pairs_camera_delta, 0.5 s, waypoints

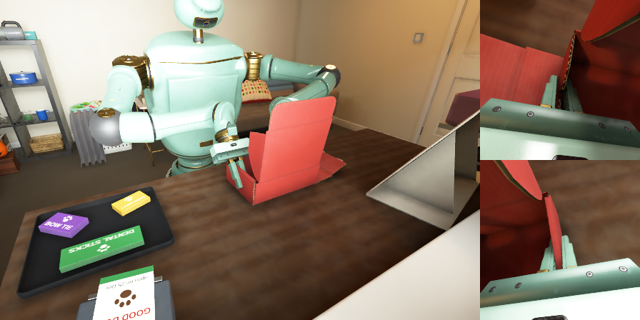R 5 65 694, 30 94 -15, -87 21 -44, 9. L 201 33 791, 30 95 -11, -87 22 -45, 14. Base. Camera 404, 0 -89 -45

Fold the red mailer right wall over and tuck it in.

R: position x=+0 y=+17 z=+8 rotation rx=+0.0 ry=+0.3 rz=+0.2 grip=-3 | L: position x=+1 y=+6 z=+2 rotation rx=-0.6 ry=+0.2 rz=-1.0 | base forward=+0 left=+0 turn_left=+0.0
